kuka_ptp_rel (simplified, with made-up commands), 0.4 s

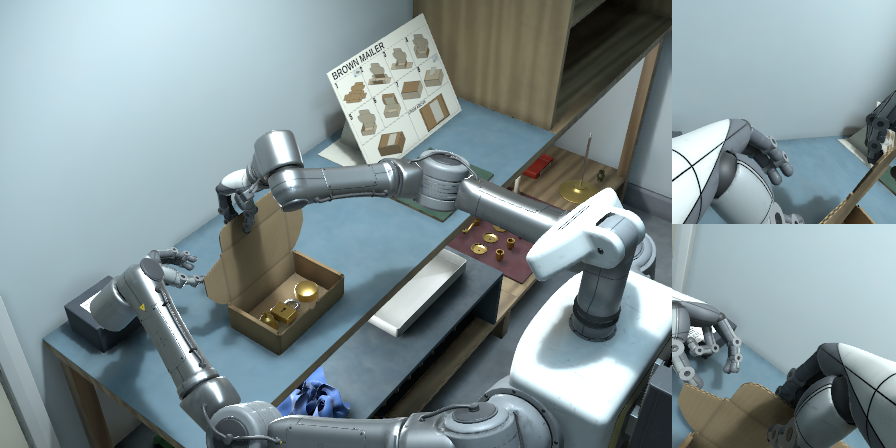R joints 87 22 -55 77 51 -92 63, 773 34 230, -1 0 -100, 100 2 -1, 10, tips 16 35 134, 26 62 136, 7 62 135, -11 43 71. L joints 62 34 -19 59 96 -70 21, 813 136 156, -29 -81 -51, -95 32 3, 40, tips 14 -22 134, 26 -79 135, 7 -79 135, -11 -43 71. Torso joints 620. Base. Camera -194 887 1289, 49 -59 -64, -78 -63 -2

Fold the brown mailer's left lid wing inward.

R: PTP_REL {A1 -0.25, A2 0.12, A3 0.00, A4 0.32, A5 -0.13, A6 0.01, A7 0.11}
R: GRIP(0.6)
R: SET_thumb({thumb_x 0.6, thumb_y 3.7, thumb_z 1.0})
R: SET_index({index_x 0.2, index_y -5.5, index_z 0.2})
R: SET_middle({middle_x 0.0, middle_y -4.6, middle_z 0.1})
L: PTP_REL {A1 -0.02, A2 0.01, A3 -0.02, A4 0.11, A5 -0.03, A6 0.03, A7 0.08}
L: GRIP(40.3)
